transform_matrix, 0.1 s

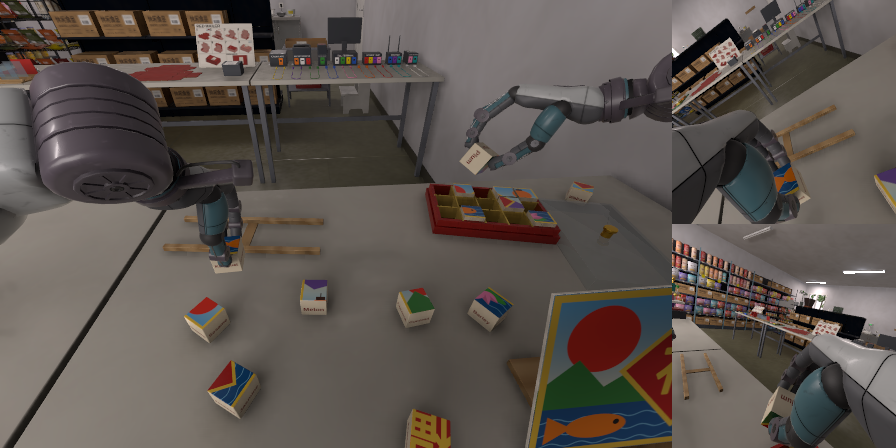R 647 -463 203, 22 49 -84, 87 29 40, 38, tips 22 29 153, 30 87 155, 6 87 155. L 639 30 120, 0 0 -100, -98 20 0, 40, tips 21 -28 153, 30 -88 155, 6 -88 154. Base. Camera 266 -28 431, 73 -25 -63, -33 -94 0
right matrix: -0.442 0.868 0.224 0.647 0.820 0.291 0.492 -0.463 0.363 0.401 -0.841 0.203; gripper: 0.038; thumb: 0.022 0.029 0.153; index: 0.030 0.087 0.155; middle: 0.006 0.087 0.155
left matrix: -0.201 -0.980 -0.004 0.639 -0.980 0.201 0.002 0.030 -0.001 0.004 -1.000 0.120; gripper: 0.040; thumb: 0.021 -0.028 0.153; index: 0.030 -0.088 0.155; middle: 0.006 -0.088 0.154
base: 0.000 0.000 0.000

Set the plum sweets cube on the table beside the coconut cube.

right matrix: -0.491 0.859 0.146 0.635 0.820 0.400 0.409 -0.398 0.293 0.321 -0.901 0.204; gripper: 0.023; thumb: 0.023 0.040 0.151; index: 0.030 0.080 0.154; middle: 0.006 0.084 0.154
left matrix: -0.201 -0.980 -0.003 0.639 -0.980 0.201 0.001 0.030 -0.001 0.004 -1.000 0.120; gripper: 0.025; thumb: 0.022 -0.038 0.151; index: 0.030 -0.082 0.154; middle: 0.006 -0.085 0.153
